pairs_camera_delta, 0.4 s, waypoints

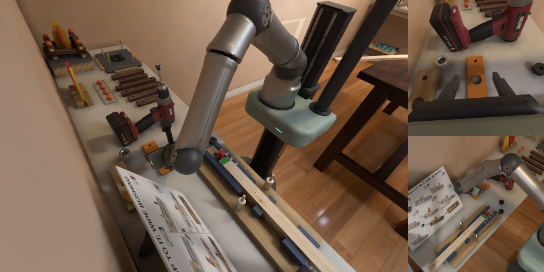R -151 52 682, -49 -1 87, 81 -38 46, 71. Base. Camera 588, 8 -70 -71

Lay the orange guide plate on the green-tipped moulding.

position x=-2 y=+2 z=+5 rotation rx=+0.0 ry=-0.1 rz=+0.0 grip=-6 | base forward=+0 left=+0 turn_left=+0.0
